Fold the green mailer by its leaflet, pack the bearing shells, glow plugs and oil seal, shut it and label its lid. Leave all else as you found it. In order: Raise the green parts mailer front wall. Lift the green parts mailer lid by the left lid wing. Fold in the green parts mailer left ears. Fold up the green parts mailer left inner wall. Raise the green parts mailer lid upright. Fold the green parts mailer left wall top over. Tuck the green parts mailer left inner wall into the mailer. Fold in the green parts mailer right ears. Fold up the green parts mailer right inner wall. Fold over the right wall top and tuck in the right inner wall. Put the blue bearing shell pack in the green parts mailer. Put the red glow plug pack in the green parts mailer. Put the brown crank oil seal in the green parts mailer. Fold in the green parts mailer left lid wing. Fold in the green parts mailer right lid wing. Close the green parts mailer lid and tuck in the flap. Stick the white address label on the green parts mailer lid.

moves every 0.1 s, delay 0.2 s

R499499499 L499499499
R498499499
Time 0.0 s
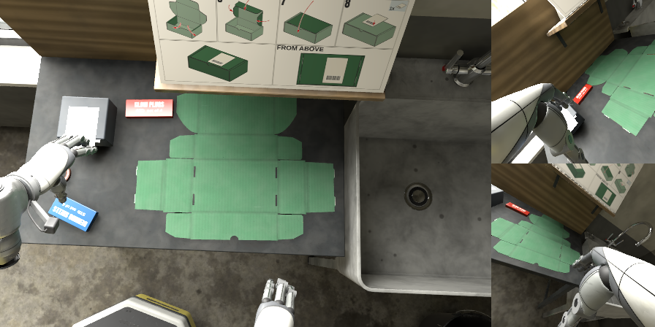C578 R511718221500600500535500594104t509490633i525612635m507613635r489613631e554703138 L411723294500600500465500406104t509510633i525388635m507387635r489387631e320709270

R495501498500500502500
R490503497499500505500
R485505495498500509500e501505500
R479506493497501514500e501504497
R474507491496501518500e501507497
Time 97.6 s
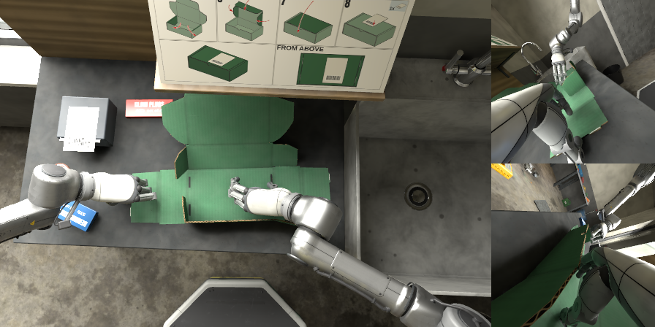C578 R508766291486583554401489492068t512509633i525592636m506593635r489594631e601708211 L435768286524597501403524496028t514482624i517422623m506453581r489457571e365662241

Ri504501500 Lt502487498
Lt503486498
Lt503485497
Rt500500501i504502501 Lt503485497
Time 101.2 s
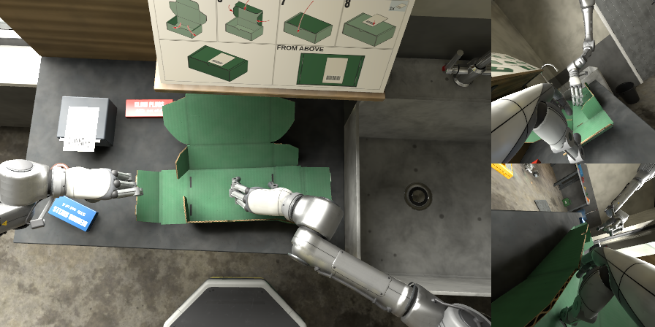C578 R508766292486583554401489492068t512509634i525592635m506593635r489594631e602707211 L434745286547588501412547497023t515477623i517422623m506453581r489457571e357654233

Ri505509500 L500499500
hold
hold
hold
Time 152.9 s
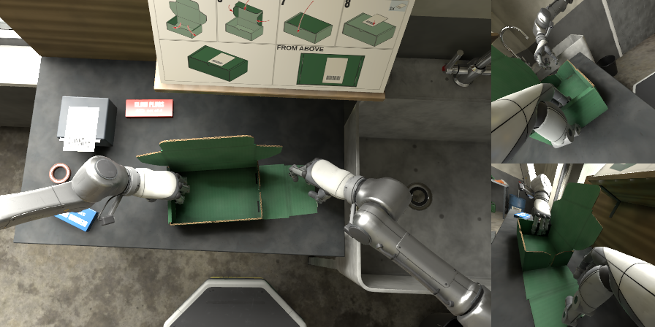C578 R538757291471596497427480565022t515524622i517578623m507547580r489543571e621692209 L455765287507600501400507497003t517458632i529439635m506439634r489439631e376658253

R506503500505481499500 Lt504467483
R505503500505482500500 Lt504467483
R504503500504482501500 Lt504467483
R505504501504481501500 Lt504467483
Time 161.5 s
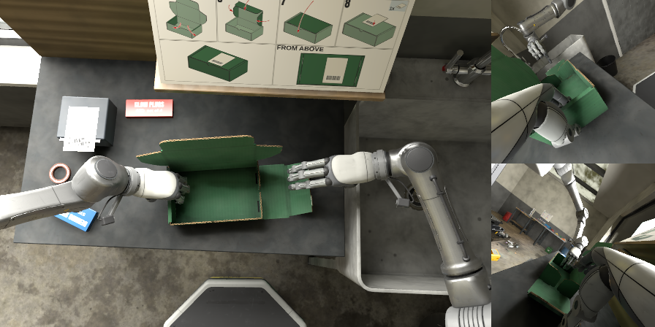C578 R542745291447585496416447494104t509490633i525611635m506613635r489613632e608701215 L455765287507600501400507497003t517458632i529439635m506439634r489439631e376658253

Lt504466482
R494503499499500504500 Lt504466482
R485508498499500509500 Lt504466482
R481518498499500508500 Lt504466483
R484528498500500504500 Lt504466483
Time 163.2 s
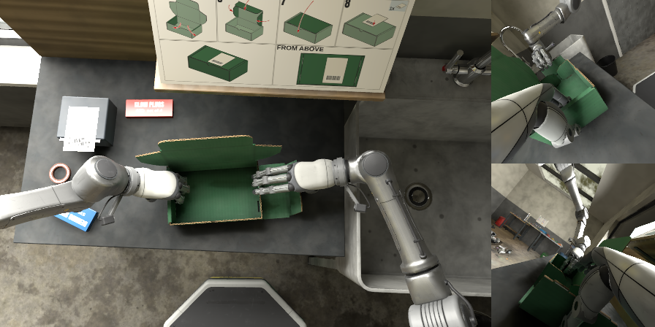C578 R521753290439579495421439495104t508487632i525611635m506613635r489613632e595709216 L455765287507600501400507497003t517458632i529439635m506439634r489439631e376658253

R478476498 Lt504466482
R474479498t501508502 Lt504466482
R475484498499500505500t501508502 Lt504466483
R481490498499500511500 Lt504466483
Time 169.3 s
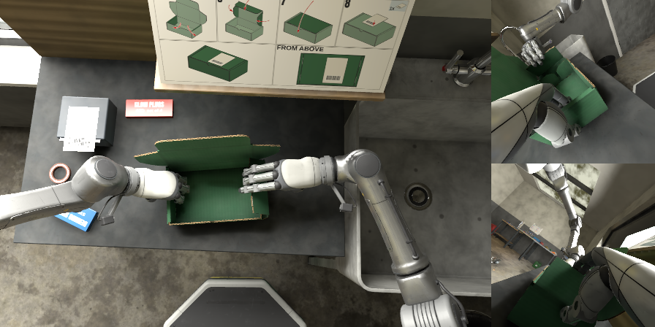C578 R510743289430572495429430495068t512509634i525599636m507587635r489592632e591711216 L455765287507600501400507497003t517458632i529439635m506439634r489439631e376658252

R503502500500500502500i500499500m500496500r500496500 Lt504466482
R503503500i500492500r500496500 Lt504466483
R503503500i500492500m500495500r500495500 Lt504466483
R502502500m500496500r500496500 Lt504466482
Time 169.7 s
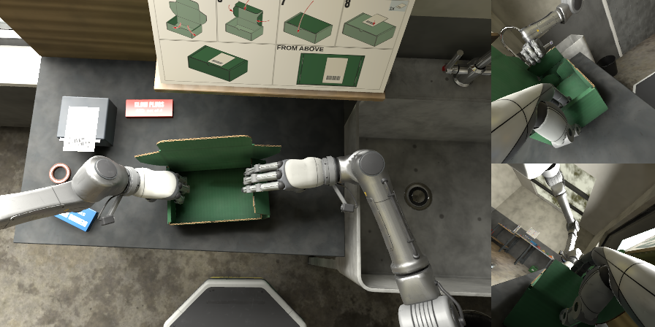C578 R511743289426567495433426495072t511507634i525598635m507591635r489592631e590712216 L455765287507600501400507497003t517458632i529439635m506439634r489439631e376658252

R502502500i500494500m500495500r500495500 Lt504466482
R502502500i500495500m500496500r500496500 Lt504466482
R502502500i500495500m500497500 Lt504466483
Ri500495500 Lt504466483
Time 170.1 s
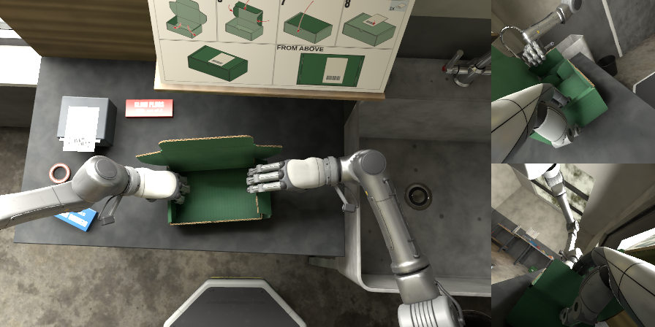C578 R512744289426567495433426495064t512507634i525590635m507586635r489586631e590712216 L455765287507600501400507497003t517458632i529439635m506439634r489439631e376658253

Rt501514500i500495500m500498500r500496500 Lt504466482
Rt502530496i499487498m500493498 Lt504466482
Rt504544490i498480496m499489497 Lt504466482
Rt502536492r500493499 Lt504466483
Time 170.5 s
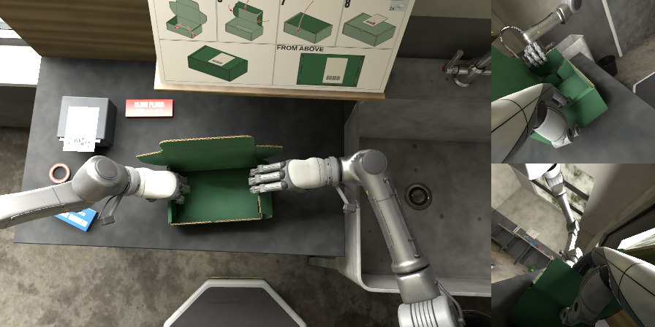C578 R513745289426567495433426495057t512509634i525583635m507582635r489583631e590712216 L455765287507600501400507497003t517458632i529439635m506439634r489439631e376658253

Rt501522494i499485497m500491499r500495499 Lt504466483
Rt498503500i500494499m500492500 Lt504466482
Rt497497502i501498501m500494501r500499500 Lt504466482
Rt496494503i501500502 Lt504466482
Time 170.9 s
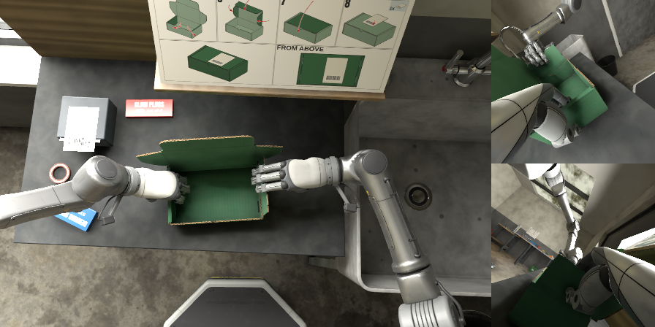C578 R513745289426567495433426495010t518542629i523566632m506571632r489576631e590711216 L455765287507600501400507497003t517458632i529439635m506439634r489439631e376658253

R498500499t498498501i500500501m500500501 Lt504466483
R496498499t501503498i499499498m500502499 Lt504466483
R495496499499500501500t501506498i499497498m500501499r500499500 Lt504466482
R495495499499500502500t501505498i500498499m500501499 Lt504466482
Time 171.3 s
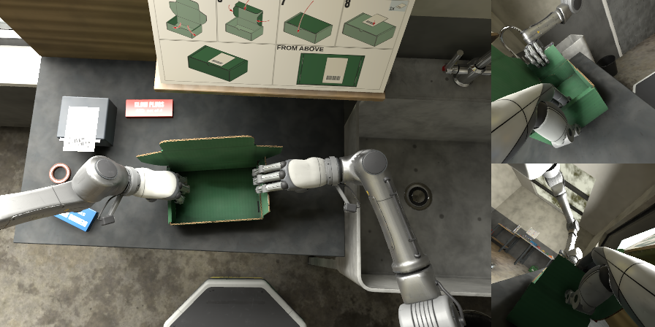C578 R513745289426567495433426495012t517538632i524566634m506565633r489575631e590711216 L455765287507600501400507497003t517458632i529439635m506439634r489439631e376658253

R496495499500500503500 Lt504466482
R495496499500500505500i500499499m500501500r500501500 Lt504466483
R495496499500500506500t500502499i500502500m500504501r500504500 Lt504466483
R495496499500500506500t500498499i499507500m500508500r500507500 Lt504466483
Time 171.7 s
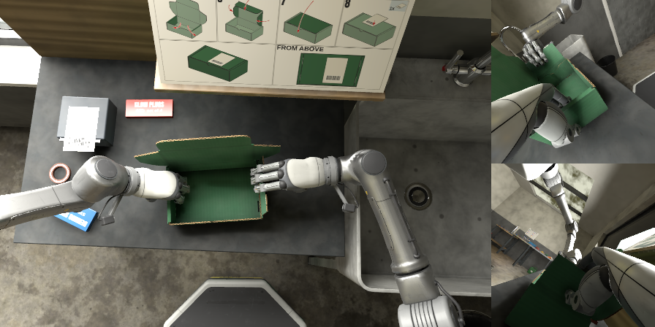C578 R512743289425566494434425496012t517538631i524565632m506567632r489575630e590712216 L455765287507600501400507497003t517458632i529439635m506439634r489439631e376658253

R494497499499500505500t500501499i499504500m500504500r500503500 Lt504466482
R495497499499500505500t499497501i500507501m500506501r500505500 Lt504466482
R496498499500500505500t498489503i501512502m500509502r500507500 Lt504466482
Rt496480503i501519502m500513502r500511501 Lt504466482r500504499
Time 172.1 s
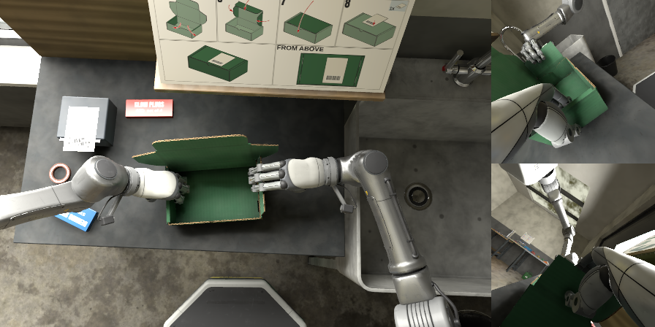C578 R510741289421561494440420496021t516535630i523571632m506573633r489580631e588713215 L455765287507600501400507497003t517458632i529439635m506439634r489439631e376658252

R497500500t496475502i501523501m500514501r500512501 Lt504466482
Rt496474500i501516501m500513501r500512500 Lt504466483
Rt496476498m500512500r500511500 Lt504466483r500505498
Rt497481497i500504500m500511500r500510500 Lt504466483
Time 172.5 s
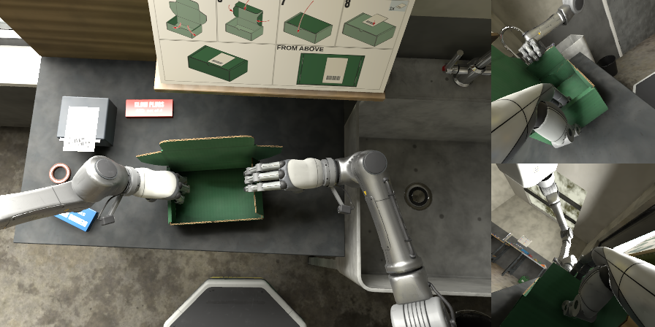C578 R509740289418557494443418496056t513516633i524591635m506586635r489591631e587713215 L455765287507600501400507497003t517458632i529439635m506439634r489439631e376658253

Ri500502500r500505500 Lt504466483
Rt499496499r500501500 Lt504466482
Rt500502501 Lt504466482
Rt501505502r500498500 Lt504466482
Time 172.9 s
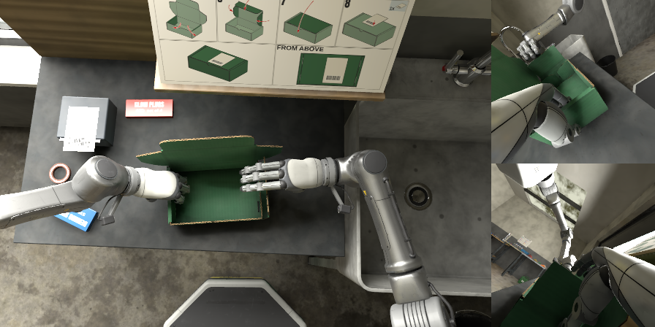C578 R509740289418557494443418496094t509489631i525600635m506600635r489603631e587713215 L455765287507600501400507497003t517458632i529439635m506439634r489439631e376658253

Rt501508502 Lt504466483
Rt501508501 Lt504466483
Rt501508501 Lt504466483
Rt501507501 Lt504466482
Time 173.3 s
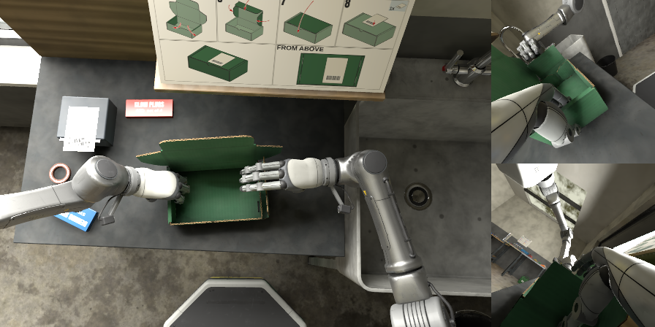C578 R509740289418557494443418496092t509493632i525601635m506601635r489602631e587713215 L455765287507600501400507497003t517458632i529439635m506439634r489439631e376658253

Rt501506501 Lt504466482
Lt504466482
Rt501504500 Lt504466483
Rt501504500 Lt504466483
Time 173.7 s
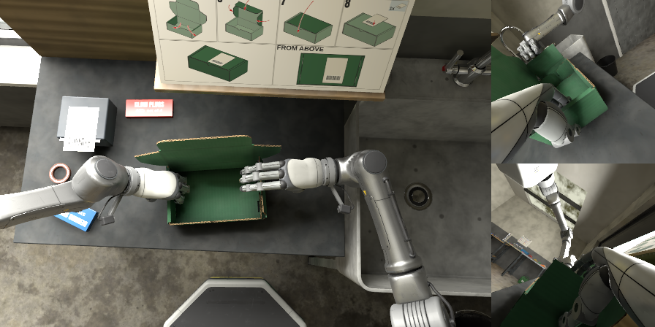C578 R509740289418557494443418496085t510500633i525601635m506601635r489601631e586713215 L455765287507600501400507497003t517458632i529439635m506439634r489439631e376658253

R500499500 Lt504466483
R497494499t500502501 Lt504466482
R494489498 Lt504466482
R493488498 Lt504466482
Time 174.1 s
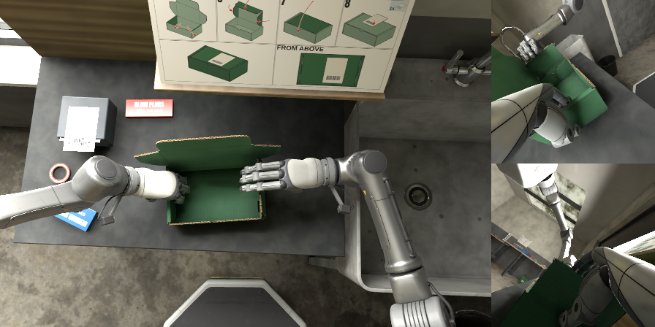C578 R509740289418557494443418496082t511503633i525601635m506601635r489601631e586713215 L455765287507600501400507497003t517458632i529439635m506439634r489439631e376658253

R493489499 Lt504466483
R492492499 Lt504466483
R491496499t500501500 Lt504466483
R490500499 Lt504466482
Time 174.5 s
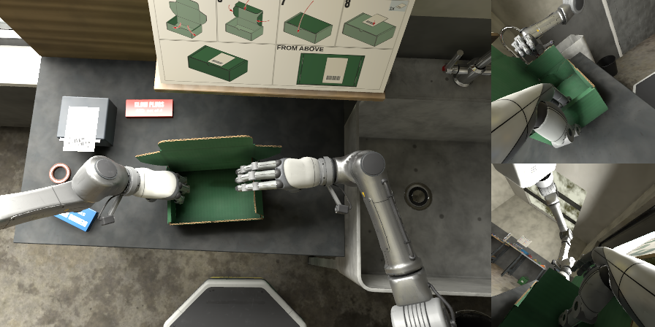C578 R507736289418557494443418496082t511502634i525601635m506601635r489601631e587714215 L455765287507600501400507497003t517458632i529439635m506439634r489439631e376658253

R489502499 Lt504466482
R488504498 Lt504466482
R488506498e494500504 Lt504466483
R490507498e494500505 Lt504466483
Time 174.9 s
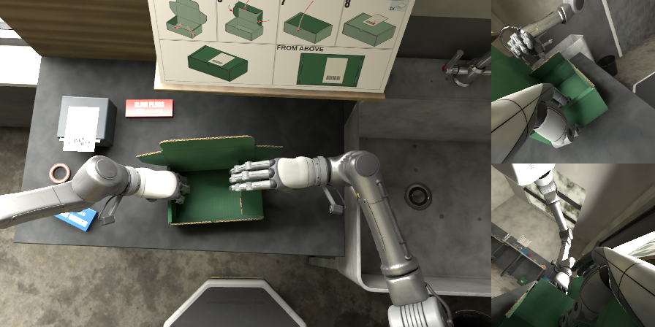C578 R503735289418557494443418496084t510500634i525601635m506601635r489601631e585714215 L456765287507600501400507497003t517458632i529439635m506439634r489439631e376658253

R492507499e493501504 Lt504466483
R494507499e493502503 Lt504466482
R495507499t500500499i500498500m500498500r500499500e494502503 Lt504466482
R498505499t500501500i500497500m500499500r500497500e495501502 Lt504466483
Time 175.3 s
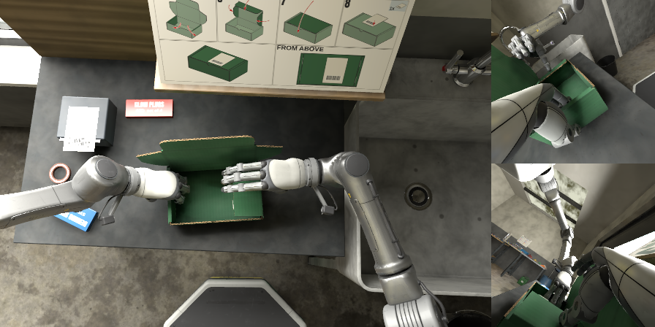C578 R499738288418557494443418496080t511504634i525601635m506601635r489601631e583714216 L456765287507600501400507497003t517458632i529439635m506439634r489439631e376658253

R500503500500500500500t500507500i500494500m500496500r500495500e497500502 Lt504466483
R502503500t501517500i500488501m500493500 Lt504466483
R502503500t501521498i500486500m500491500r500495500 Lt504466482
R502502500t501520497i499485499m500490499 Lt504466482
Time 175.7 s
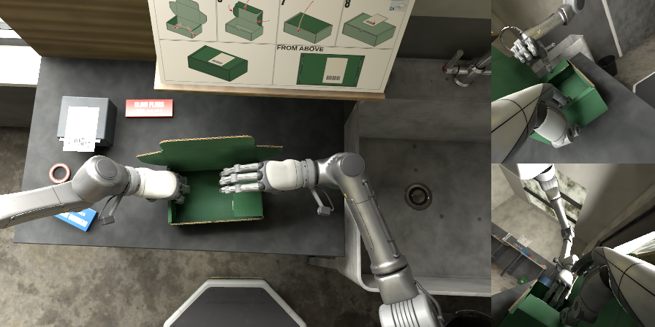C578 R498740288418557494443418496074t512508634i525598635m506599635r489598631e582715216 L456765287507600501400507497003t517458632i529439635m506439634r489439631e376658253

R502502500t498488500i500502499m500497500r500495500 Lt504466483
R502502499t496479501 Lt504466483
R501502499t497480502i501502501m500497501r500492500 Lt504466483
R502503500t498486500i500500501m500498500r500497500 Lt504466482
